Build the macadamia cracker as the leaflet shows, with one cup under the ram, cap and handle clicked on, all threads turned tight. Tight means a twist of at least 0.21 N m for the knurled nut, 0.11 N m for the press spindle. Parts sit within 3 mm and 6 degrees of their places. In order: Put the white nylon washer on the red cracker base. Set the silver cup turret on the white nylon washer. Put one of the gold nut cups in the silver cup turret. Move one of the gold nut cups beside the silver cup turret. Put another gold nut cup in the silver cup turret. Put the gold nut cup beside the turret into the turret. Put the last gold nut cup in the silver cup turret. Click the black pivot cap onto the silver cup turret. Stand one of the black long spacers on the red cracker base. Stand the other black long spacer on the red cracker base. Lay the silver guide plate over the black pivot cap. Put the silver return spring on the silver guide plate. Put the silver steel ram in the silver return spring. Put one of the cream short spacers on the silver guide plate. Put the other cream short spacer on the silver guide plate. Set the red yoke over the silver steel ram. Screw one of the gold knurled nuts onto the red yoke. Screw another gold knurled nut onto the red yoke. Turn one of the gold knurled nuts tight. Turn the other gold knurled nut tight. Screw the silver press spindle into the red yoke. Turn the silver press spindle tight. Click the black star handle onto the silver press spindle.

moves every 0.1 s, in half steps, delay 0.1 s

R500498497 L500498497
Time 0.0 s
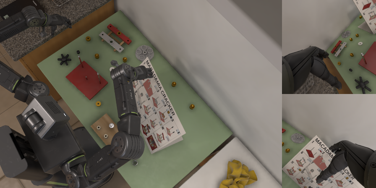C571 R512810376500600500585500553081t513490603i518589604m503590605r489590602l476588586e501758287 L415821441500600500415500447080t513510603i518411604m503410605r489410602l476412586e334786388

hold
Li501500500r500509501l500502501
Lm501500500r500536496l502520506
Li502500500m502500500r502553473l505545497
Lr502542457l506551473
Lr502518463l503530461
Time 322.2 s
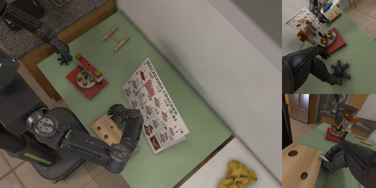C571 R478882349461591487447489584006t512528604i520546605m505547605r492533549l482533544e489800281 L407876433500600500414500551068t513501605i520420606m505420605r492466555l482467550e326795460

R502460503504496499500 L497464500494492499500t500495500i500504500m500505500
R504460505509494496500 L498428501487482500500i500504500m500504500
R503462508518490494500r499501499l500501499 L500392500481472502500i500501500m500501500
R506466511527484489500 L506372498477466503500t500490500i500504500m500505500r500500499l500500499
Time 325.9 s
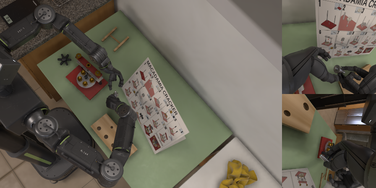C571 R483857364515571569401511510006t512528604i520546605m505547605r491536547l482535543e483795267 L484849378502562422431444454055t513495605i520427605m505427605r492466555l482467550e403789439

L496504491497500500500t500496500i500505500m500505500
L497512482494500499500
L496518475494500499500i500505500m500505500
L497520472494500499500t500497500i500505500m500505500
L497518472494500499500t500496500i500505500m500505500
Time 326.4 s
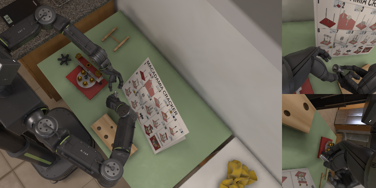C571 R483857364515571569401511510006t512528604i520546605m505547605r491536547l482535543e483795267 L484850376502560420431443455047t513491605i520432605m505432605r492466555l482467550e404791439

L497514477494500499500i500505500m500505500
L498510484t500496500i500505500m500505500
L497506490497498500500t500496500i500505500m500505500
Lt500495500i500505500m500505500
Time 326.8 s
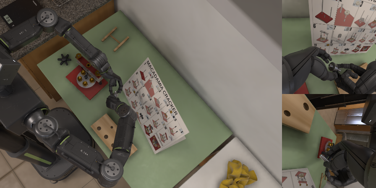C571 R483857364515571569401511510006t512528604i520546605m505547605r491536547l482535543e483795267 L484853372502558419431442457037t513487605i520438605m505438605r492466555l482467550e405793437

Lt500495500i500505500m500505500
Lt500495500i500505500m500505500
Lt500494500i500505500m500505500
Lt499494500i500505500m500501500
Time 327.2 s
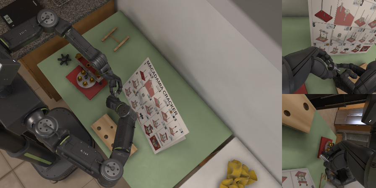C571 R483857364515571569401511510006t512528604i520546605m505548605r491536547l482535543e483795267 L484853371503557418431442457025t513482605i520444605m505444606r492466555l482467550e405793437

Lt500495499i499502499m500502499
Lt501488497i499505498m500506497r500500498l501500499
Lt502482494i499508497m500509496l501500498
Rt501509497i499495498m500496498 Lt502482494i499509497m500509496r500500497
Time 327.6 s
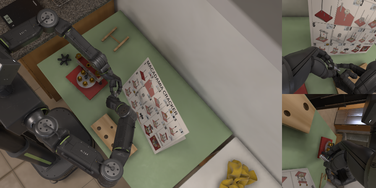C571 R483857364515571569401511510006t512528604i520546605m505548605r491536547l482535543e483795267 L484853371503557418431442457022t513480605i520445605m505445605r492466555l482467550e405793437

Rt501500500i500499500m500499500 Lt502482494i498511497m500510496l501500498
Rt500499500i500501500m500501500 Lr500500498l501500498
Rt500499500i500502500m500502500 Lr500500498l500500498
Rt500499500i500502500m500502500 Lr500500498l500500498
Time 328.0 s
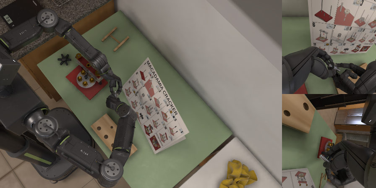C571 R483857364515571569401511510009t512526604i520547606m505548606r491536547l482535543e483795267 L484853371503557418431442457021t513479604i520445605m506445605r492467552l483467547e405793437

Rt500498500i500503500m500503500
Rt500492500i500510500m500509500r500500502l500499503 Lt502482495r500500498l500499498
Rt500487500i500515500m500514500r500499503
R496498501t501487500i500515500m500515500r500498506l501498505
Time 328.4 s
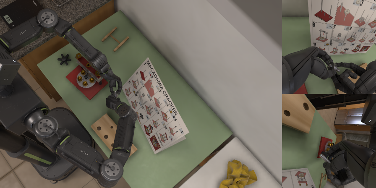C571 R483857364515571569401511510017t512523604i520552606m505553606r491536547l482535543e483795267 L484853371503557418431442457021t513479604i520446605m506445605r492467550l482467545e405793437

Rt501492500l500500503 Lr500499499l500499499
Rr500500503l500500502
Rr500500502l500500501
Rr500500502 Lt502481495i499510497r499499499l500499499
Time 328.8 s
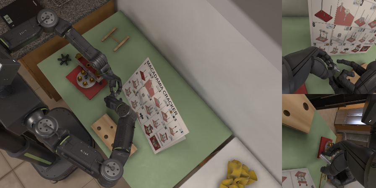C571 R483857364515571569401511510044t513511604i520567606m505568606r491534553l481534548e483795267 L484853371503557418431442457021t513479604i520446605m506446605r492466548l482466543e405793437

Rl501500501
Rr500500501
R497498500
R498496497l500499501 Lr500499499
R497494492
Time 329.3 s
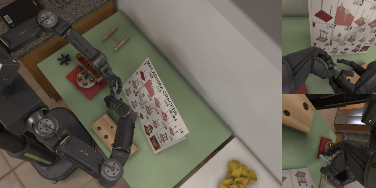C571 R483857364515571569401511510045t513511604i520567606m505568606r492534555l482533549e483795267 L484853371503557418431442457021t513479605i521446605m506446605r491465547l482465543e405793437

R495488486
R493482478
R490476467
R489472458
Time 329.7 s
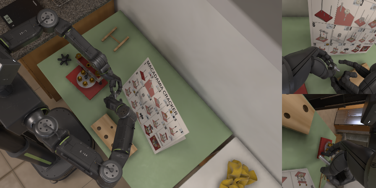C571 R483856362515571569401511510045t513511604i520567606m505568606r492534555l482532550e481795265 L484853371503557418431442457021t513479605i521446605m506446605r491464547l482465542e405793437

R489472458
R492476466
R493482478
hold
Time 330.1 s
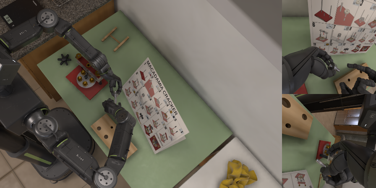C571 R482852356515571569401511510045t513511604i520567606m505568606r492534555l482532550e477793258 L484853371503557418431442457021t513479605i521446605m506446605r491464547l482465542e405793437

Lt503481495m499509497
hold
R497498500
hold
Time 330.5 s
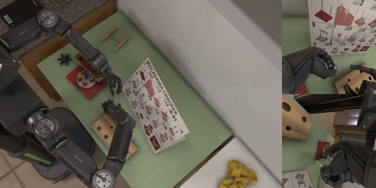C571 R481851354515571569401511510045t513511604i520567606m505568606r492534555l482532550e475793257 L484853371503557418431442457020t513479605i521446605m505446605r491464547l482465542e405793437

L497496500
L497486500509496506500e512472489
L497474500517490512500e515452481
L492460503525484519500e519428473
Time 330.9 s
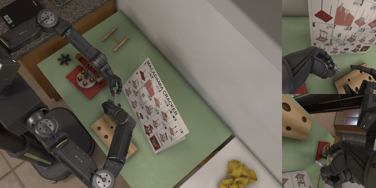C571 R481851354515571569401511510045t513511604i520567606m505568606r492534555l482532550e475793257 L484853371503558419432442456020t514479605i521446605m505446605r491464547l482465542e405793437

L486450511530478523500e517418469
L471442532534476525500e503412480
L456438554535474523500e488410491
L440434576535474523500e470410507
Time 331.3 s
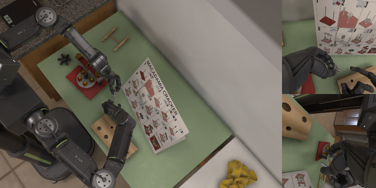C571 R481851354515571569401511510045t513511604i520567606m505568606r492534555l482532550e475793257 L483847373504570429444442441020t514479605i521446605m505446605r491464547l482465542e408780433

L429434592534472522500e457410516
L421434601534470522500e449416519
L416438601531468521500e445422520
L408446597533468520500e442428516
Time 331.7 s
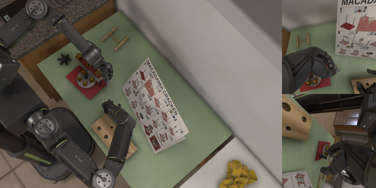C571 R481851354515571569401511510045t513511604i520567606m505568606r492534555l482532550e475793257 L473837387505583444461450423020t514479605i521446605m505446605r491464547l482465542e402765435

L402456589532466519500e442434514
L397470579535466516500e448440507
L398484565535466516500e459436489
L418498547535466513500e484438462
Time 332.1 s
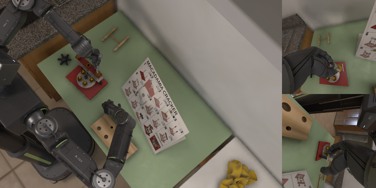C571 R481851354515571569401511510045t513511604i520567606m505568606r492534555l482532550e475793257 L458830402505592460482462409020t514479605i521446605m505446605r491464547l482465542e392754437

L445508530536466511500e510450444
L470516513534466509500e536464428
L485522504533466507500e550480427
L492522499529470505500
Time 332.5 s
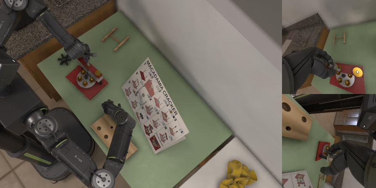C571 R481851354515571569401511510045t513511604i520567606m505568606r492534555l482532550e475793257 L447831409505598480501480402020t514479605i521446605m505446605r491464547l482465542e391745431

L496520498525474503500t501481494i498511496e546512458
L494514499518482501500e533520480
L496508498511488502500e524522495
Le513514500
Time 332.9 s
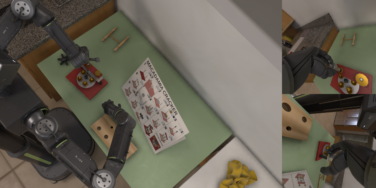C571 R481851354515571569401511510045t513511604i520567606m505568606r492534555l482532550e476793257 L447834409504600495517495402020t514479605i521446605m505446605r491464547l482465542e398745422

L497502500
hold
L497498500502500499500
hold
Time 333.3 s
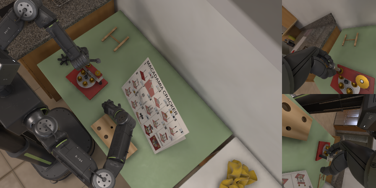C571 R481851354515571569401511510045t513511604i520567606m505568606r492534555l482532550e476793257 L447835409504600498520497402020t514479605i520446605m505446605r491464547l482465542e400747423

hold
hold
L497500500497500500500
hold
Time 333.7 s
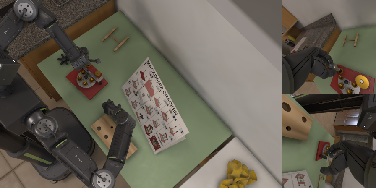C571 R481851354515571569401511510045t513511604i520567606m505568606r492534555l482532550e476793257 L447835409504600498520497402020t514479605i520446605m505446605r491464547l482465542e400747422

L497504500496500501500
L497506500
L497510500
L497510500t500481494
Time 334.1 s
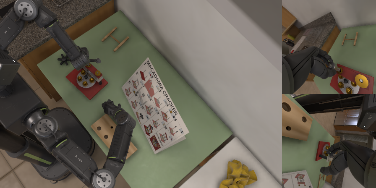C571 R481851354515571569401511510045t513511604i520567606m505568606r492534555l482532550e476793257 L447836409504600496520496402020t514479605i520446605m505446605r491464547l482465542e400747423

L496508501
L496506501
hold
hold
